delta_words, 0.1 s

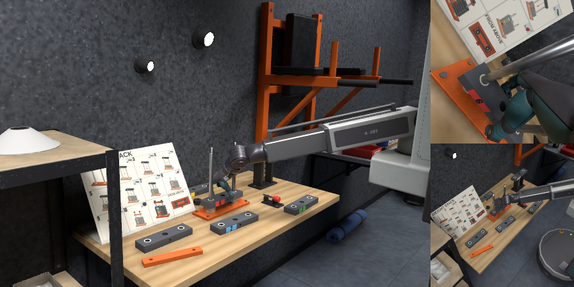R 34 529 1398, 19 95 24, -81 1 59, 84, tips 15 -3 122, 24 96 121, 7 97 123, -9 32 78, -19 33 70. Base. Camera 586, 0 21 98, 100 -2 0

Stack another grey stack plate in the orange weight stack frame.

R right 1 up 7 tipaway 0 close 1t500501500i500500500m500500500r500500500l501500500
